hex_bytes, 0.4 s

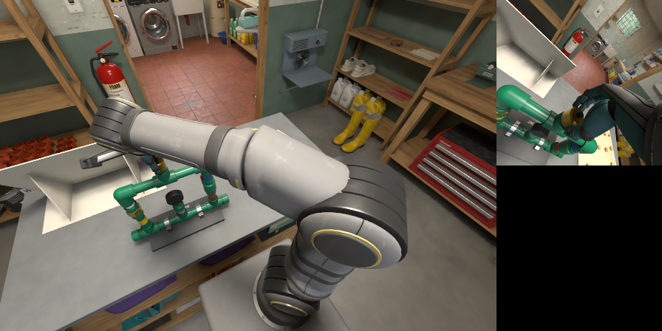R -222 375 336, 1 100 1, -29 0 96, 34, tips 11 16 104, 21 61 105, 6 63 105. Base. Camera 1511, 0 75 66, 100 0 0

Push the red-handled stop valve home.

9527485B480080080043880A7AA8017F78687FF801856801800800800
